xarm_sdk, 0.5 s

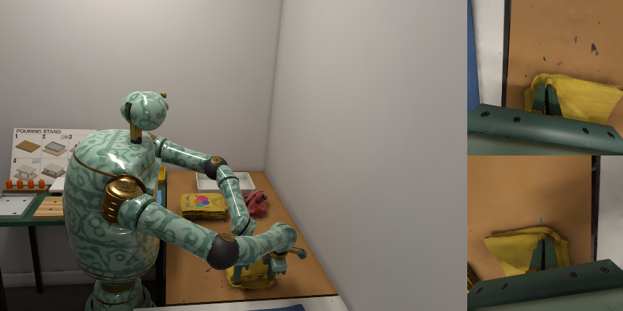R 560 -118 38, -3 32 -95, 8 -94 -32, 3. L 436 -127 37, -3 7 -100, -5 100 7, 4. Base. Camera 265 -1197 878, 11 93 -34, 99 -10 7
right.set_servo_cartesian([559.9, -117.8, 38.1, -161.4, -0.1, 4.8])
right.set_gripper_position(23)
left.set_servo_cartesian([436.1, -126.7, 36.7, 175.8, -1.6, -177.0])
left.set_gripper_position(31)
base.move(0.0, 0.0, 0.0)

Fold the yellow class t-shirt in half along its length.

right.set_servo_cartesian([560.9, -118.9, 32.1, -161.3, -0.1, 4.8])
right.set_gripper_position(5)
left.set_servo_cartesian([436.6, -127.7, 29.8, 175.9, -1.5, -177.0])
left.set_gripper_position(41)
base.move(0.3, -0.2, 0.0)
